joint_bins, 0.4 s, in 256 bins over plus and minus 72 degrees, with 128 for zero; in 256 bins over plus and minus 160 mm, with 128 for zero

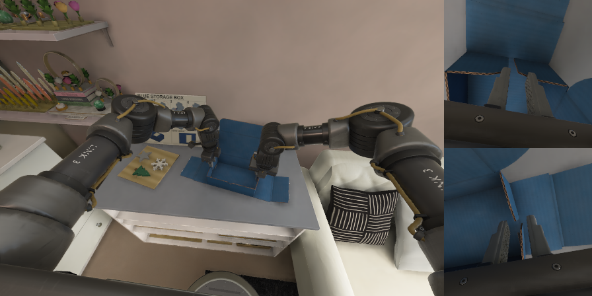R joints 90 12 -116 93 -65 -21 3, 574 -122 94, 33 -7 -94, -20 -98 0, 25. L joints 87 7 -115 64 -62 4 48, 626 114 79, 11 -2 -99, 97 -22 11, 23. Torso joints 805. Base. Head 6 45. Camera 127 9 694, 70 8 -71, 11 -99 0

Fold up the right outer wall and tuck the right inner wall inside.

131 148 124 141 135 124 118 1 127 128 128 127 129 128 127 56 127 128 128 128 128 128
